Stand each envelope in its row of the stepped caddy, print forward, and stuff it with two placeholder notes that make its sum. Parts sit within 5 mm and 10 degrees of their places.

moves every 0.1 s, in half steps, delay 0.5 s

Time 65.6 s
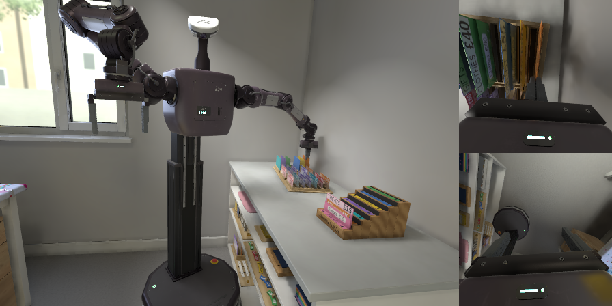C511 R429517400500600500420500441110e374430450 L636577636500600500600500499000e573483586

L492450471498496499500
L492468476500486500500
L491478478500474500500
L491486473500466500500
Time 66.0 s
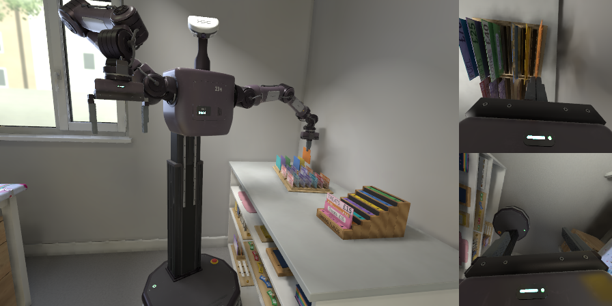C511 R429517400500600500420500441110e374430450 L635561634500600500600500500000e574472584

L490488466500464500500
L489492455500464500500
L486494447498464499500
L485496444498462499500
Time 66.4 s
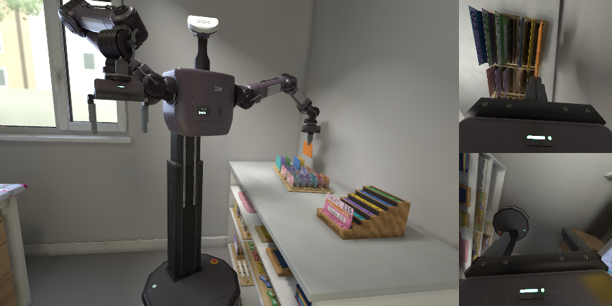C511 R429517399500600500420500441110e374430450 L634550627500600500599500510000e575457576

L486498442499462502500
L486500442499464502500e490466471
L486498442500464500500
L484496441500464500500
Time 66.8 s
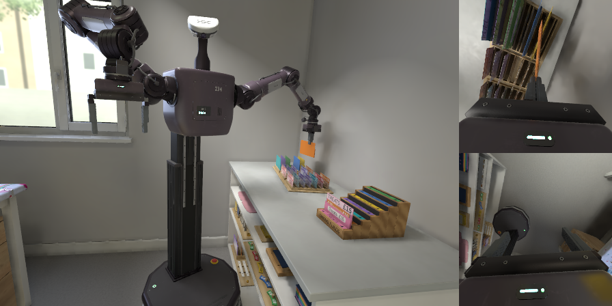C511 R429517399500600500420500441110e374430450 L632549618500600500593500537000e575449568

L484498441500464500500
L486498442500464500500
L486498442500462500500
L486498442500462500500
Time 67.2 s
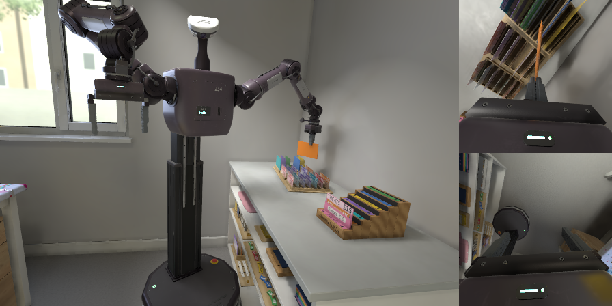C511 R429517399500600500420500441110e374430450 L630549606500600500581500559000e574443563

L485498444500464500500
L485498444500464500500
L486498442500464500500
L486498442498464499500
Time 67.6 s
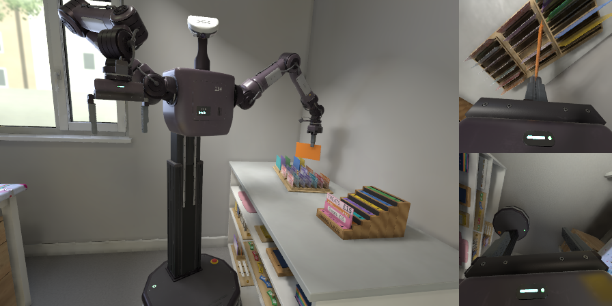C511 R429517399500600500420500441110e374430450 L627549592500600500558500582000e570435556

L486498442498462499500e481482507
L486498442500462500500e479486521
L486498442500464500500e480492532
L485498444500464500500e484498537
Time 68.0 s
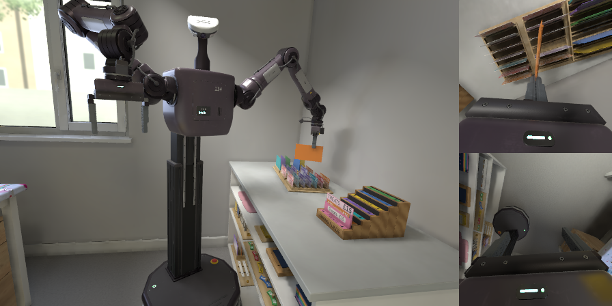C511 R429517399500600500420500441110e374430450 L625549580500600500536500593000e567431553

L485498444500464500500e490504540
L486498442500464500500e495512542
L486500442500464500500e500518542
L486498442500462500500e506524538
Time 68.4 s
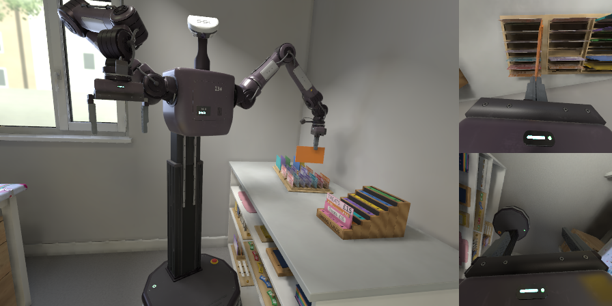C511 R429517399500600500420500441110e374430450 L622549567500600500508500600000e563427555

L486498442499462502500e510522525
L486498442500464500500
L486500442500464500500
L486500442500462500500
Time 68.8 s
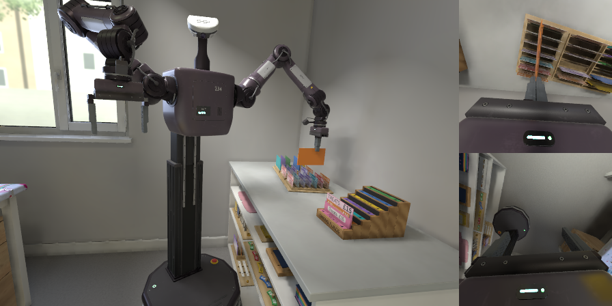C511 R429517399500600500420500441110e374430450 L620549554500600500480500598000e560428564

L485498444500462500500
L485498444500464500500
L485498444500464500500
L486500442500464500500
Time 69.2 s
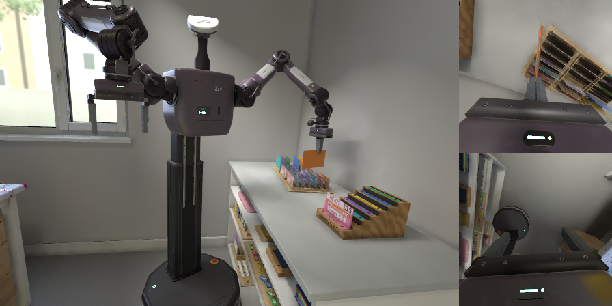C511 R429517399500600500420500441110e374430450 L617549539500600500450500587000e562433569

L488500443500462500500
L487498445497462501500
L487498445498464499500
L487498449500464500500e519510469
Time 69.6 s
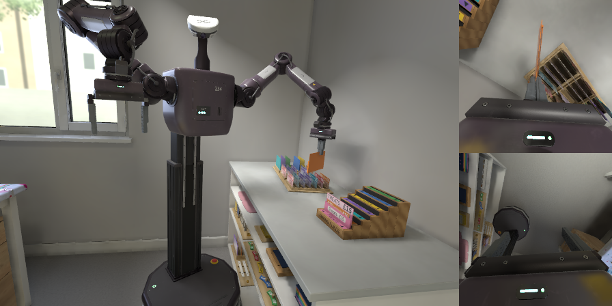C511 R429517399500600500420500441110e374430450 L614549528500600500430500571000e565435569

L488500452500462500500e517508468
L490500457500462500500
L489500463500464500500
L491500467498464499500
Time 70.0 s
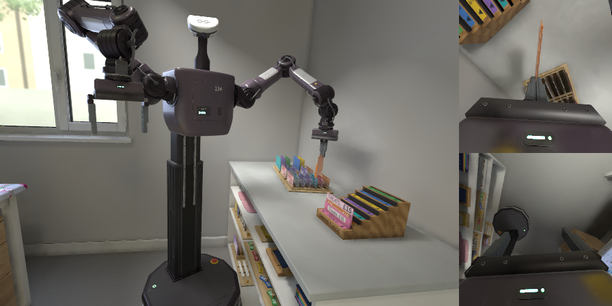C511 R429517399500600500420500441110e374430450 L612549514500600500411501546000e571440565

L492500470498464499500
L492500474499464502500
L492500474500466500500
L491502469500476500500
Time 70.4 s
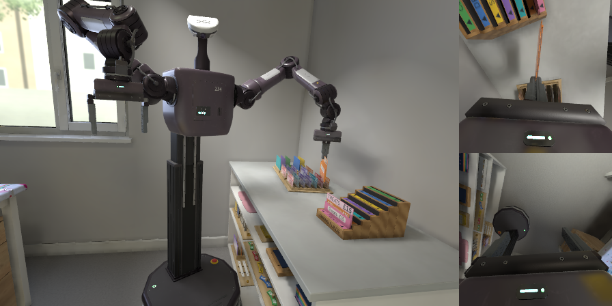C511 R429517399500600500420500441110e374431450 L610549505500600500402500522000e573441561

L490504462500486500500
L489508453
L488512452
L491516467
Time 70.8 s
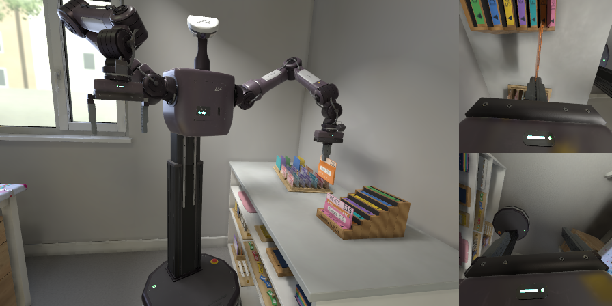C511 R429517399500600500420500441110e374431450 L609550498500600500400500494000e576443557

L495514487
L496506498
hold
hold
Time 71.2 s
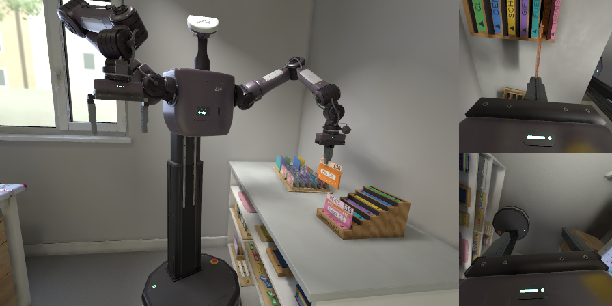C511 R429517399500600500420500441110e374430450 L607552489500600500401500485000e578444549

hold
B501499500
B509495500
B520489501
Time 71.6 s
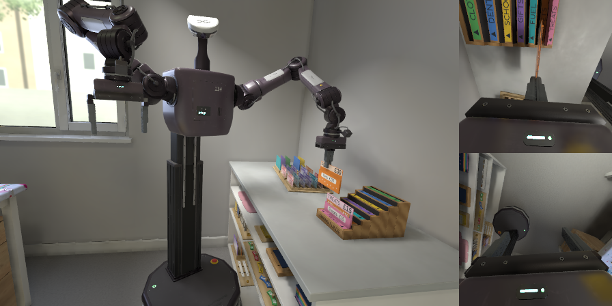C511 R429517399500600500420500441110e374431451 L606554485500600500401500485000e579445545

B532483501
B539479501
B542477501
B540478501
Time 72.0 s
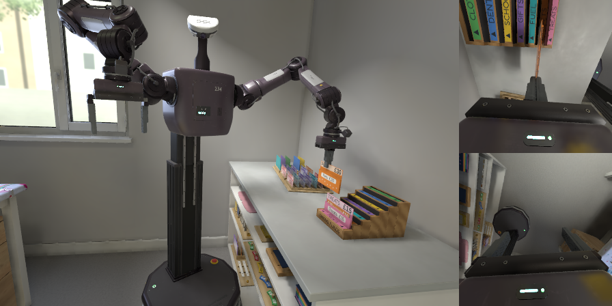C511 R429517399500600500420500441110e374431450 L606554485500600500401500485000e579445545

B534482500
B524488500
B511494500
hold
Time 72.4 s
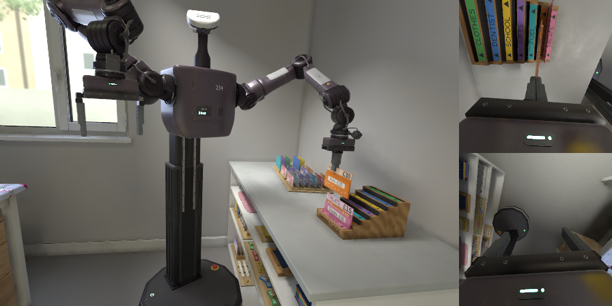C511 R432517382500600500420500440110e377430436 L609554469500600500401500485000e581445531

hold
hold
hold
hold
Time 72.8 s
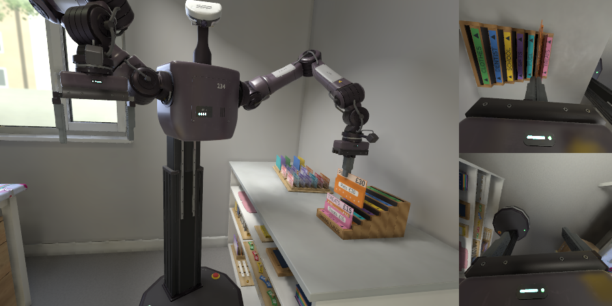C511 R434517366500600501420501440110e379431420 L611554453500600501401500485000e584445515

hold
hold
hold
hold
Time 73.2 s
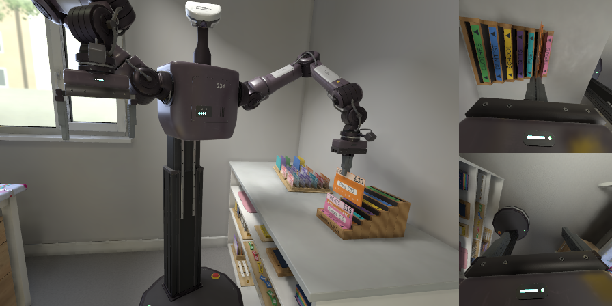C511 R434516369500600500420500440110e379430419 L610554455500600500401500485000e584445514

hold
hold
hold
hold
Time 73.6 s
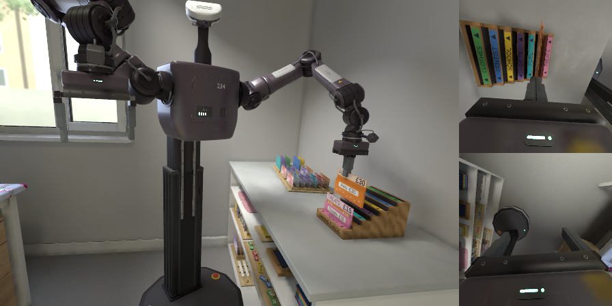C511 R434517367500600500420500440110e379431419 L611554454500600500401500485000e584445514

hold
L498500504
L498508504
L500520504
